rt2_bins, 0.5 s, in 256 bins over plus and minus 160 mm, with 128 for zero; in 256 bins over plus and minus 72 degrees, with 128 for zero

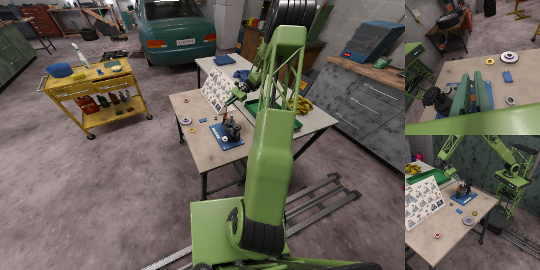R 755 -53 221, -38 82 -43, 91 42 0, 10. Base. Camera 17 186 793, 65 -7 -76, -11 -99 0

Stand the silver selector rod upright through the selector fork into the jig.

0 128 128 111 128 128 128 255 128 128 128
